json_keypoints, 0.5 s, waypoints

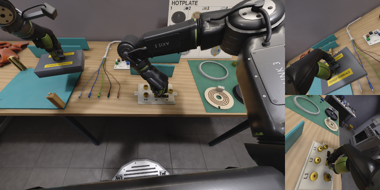R 415 -95 899, -1 0 -100, -38 -93 0, 5, tips 15 37 124, 23 57 125, 6 57 125, -10 40 67, -21 39 60. L 529 298 1024, -1 0 -100, -98 -17 1, 9, tips 15 -35 124, 24 -59 125, 7 -59 125, -10 -43 56, -22 -41 51. Base. Head -5 53. Camera 97 -4 1298, 60 -5 -80, -8 -100 0
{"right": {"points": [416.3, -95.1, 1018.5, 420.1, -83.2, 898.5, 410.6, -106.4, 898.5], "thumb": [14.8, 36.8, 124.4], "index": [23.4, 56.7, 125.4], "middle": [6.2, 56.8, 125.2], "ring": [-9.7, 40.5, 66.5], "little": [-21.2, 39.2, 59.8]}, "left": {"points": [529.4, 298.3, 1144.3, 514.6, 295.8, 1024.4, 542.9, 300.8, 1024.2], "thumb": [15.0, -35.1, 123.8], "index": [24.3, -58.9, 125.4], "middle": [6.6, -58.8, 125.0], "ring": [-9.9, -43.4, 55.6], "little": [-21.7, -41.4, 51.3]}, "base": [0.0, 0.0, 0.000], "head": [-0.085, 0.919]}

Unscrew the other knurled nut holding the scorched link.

{"right": {"points": [417.4, -97.3, 1017.5, 429.2, -96.8, 897.4, 403.9, -96.5, 897.6], "thumb": [14.7, 36.7, 124.4], "index": [23.6, 56.5, 125.9], "ring": [-9.8, 40.5, 66.6], "little": [-20.6, 39.4, 60.0]}, "left": {"points": [529.3, 298.4, 1144.9, 518.9, 296.7, 1025.0, 538.6, 300.2, 1024.9], "thumb": [15.8, -54.0, 116.8], "index": [22.4, -51.9, 123.0], "middle": [5.8, -47.8, 120.0], "ring": [-10.1, -43.7, 55.3], "little": [-21.3, -41.4, 51.3]}, "base": [-0.1, -0.2, 0.000]}
